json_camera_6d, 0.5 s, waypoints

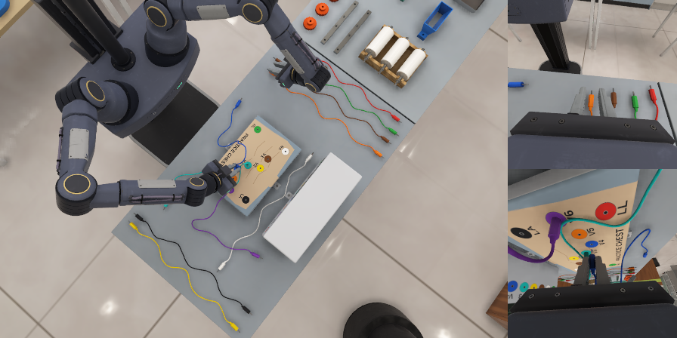R -66 -2 1199, 50 -31 81, -65 -75 11, 11. L 77 -382 1282, -59 -38 71, 62 -77 11, 22. Base. Camera 2131, -1 -15 -99
{"right": {"position": [-0.066, -0.002, 1.199], "rotation": [-0.571, 0.582, 0.579, -0.651, -0.751, 0.111], "gripper": 0.011}, "left": {"position": [0.077, -0.382, 1.282], "rotation": [-0.509, -0.510, -0.693, 0.624, -0.774, 0.112], "gripper": 0.022}, "base": [0.000, 0.000, 0.000]}

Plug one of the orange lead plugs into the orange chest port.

{"right": {"position": [-0.067, 0.000, 1.216], "rotation": [-0.566, 0.587, 0.579, -0.651, -0.749, 0.122], "gripper": 0.000}, "left": {"position": [0.079, -0.375, 1.321], "rotation": [-0.505, -0.515, -0.692, 0.631, -0.768, 0.111], "gripper": 0.022}, "base": [0.000, 0.000, 0.000]}
